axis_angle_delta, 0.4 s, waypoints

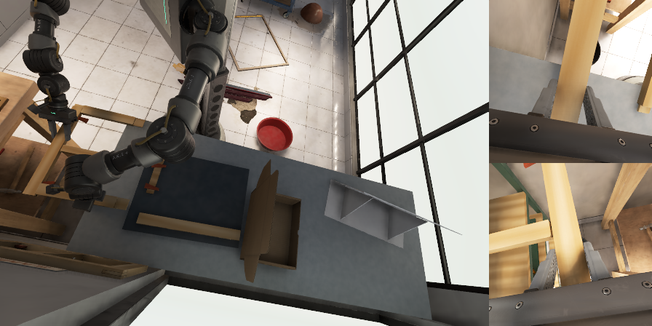R 641 100 869, 42 45 -79, 73 -68 0, 40. L 630 424 931, 22 -22 -95, -68 -73 1, 39. Base. Camera 441 793 1803, -39 -21 -90, -80 56 21

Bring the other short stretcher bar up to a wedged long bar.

right position: 0.0 0.0 0.1; rotation: 0.79 -0.57 0.22 0.1; gripper: 0.0
left position: 2.9 -0.9 -4.9; rotation: 0.52 -0.84 0.13 0.4; gripper: 2.9
base: 0.0 0.0 0.0
